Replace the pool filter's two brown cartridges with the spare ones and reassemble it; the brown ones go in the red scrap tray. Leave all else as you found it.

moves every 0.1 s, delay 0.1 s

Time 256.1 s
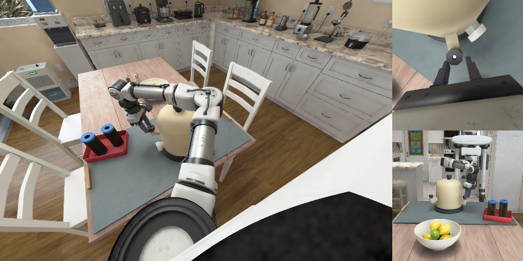C548 R439631368520598500498500400038e513567338 E473549

R522500498e517496495
R514500501
R504500505
R492500505
R482500502
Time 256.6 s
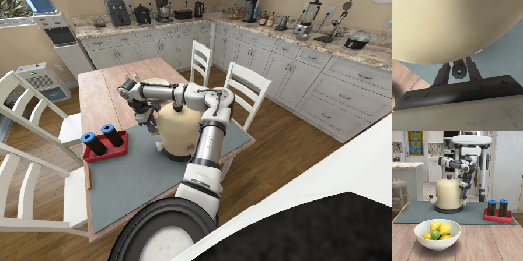C548 R447631369520598500498500400038e519566336 E473549

R477500501
R478500502
R486500498
R497500494
R509500495
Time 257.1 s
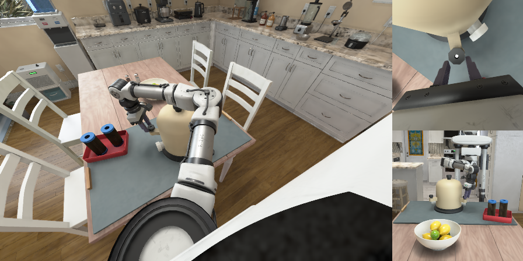C548 R438632369521598499498500400038e511568338 E473549

R518500499e516496496
R523500498
R522500497
R514500501
R504500504
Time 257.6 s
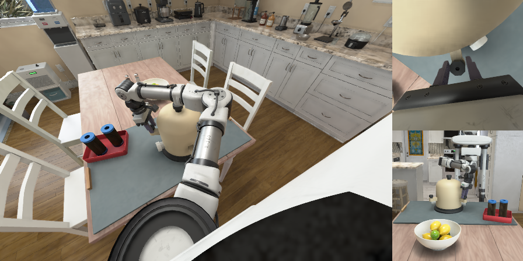C548 R446632368520598500498501400038e519567336 E473549

R492500505
R482500503
R478500501
R478500502
R486500498e488496502
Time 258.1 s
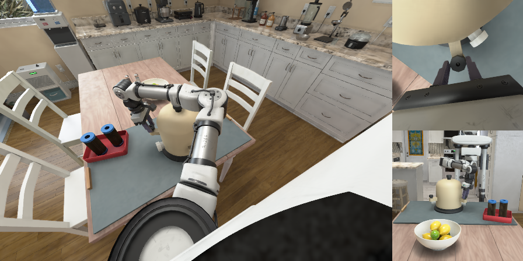C548 R441632369521598499498500400038e514568338 E473549

R496500495e498496500
R509500495
R518500498
R523500498
R521500497
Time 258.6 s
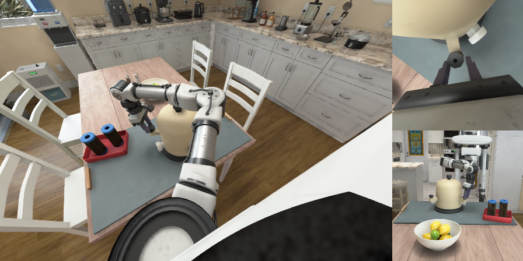C548 R441632368520598500498501400039e515567337 E473549

R505500501
R487500505
R476500505
R477500502e477498505
R495500498
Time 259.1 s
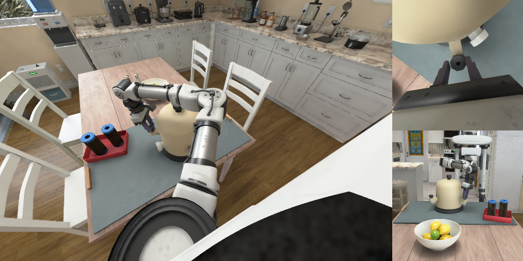C548 R441632369521598499498500400038e513568338 E473549

R516500494
R527500495
R526500498
R508500501
R486500505
